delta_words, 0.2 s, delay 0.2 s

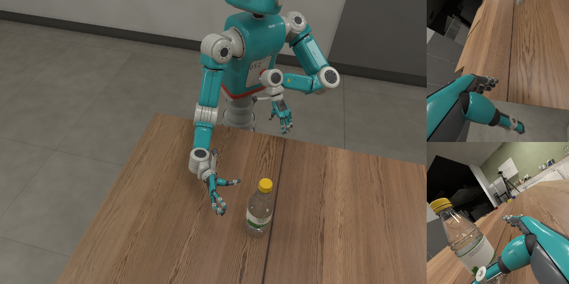R 69 720 486, 91 0 -42, -42 -10 -90, 63, tips 10 -24 71, 14 83 75, 2 86 73, -8 86 70, -20 81 56. L 236 776 816, 0 100 0, -50 0 86, 63, tips 10 8 81, 14 -69 82, 3 -70 83, -8 -70 80, -19 -69 68. Camera 832, 1 73 69, 100 -2 0

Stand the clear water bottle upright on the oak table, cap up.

R right 49 down 8 near 24 tipaway 0t500504504i500497501m500496503r500496503l501497504 L right 0 tipaway 0
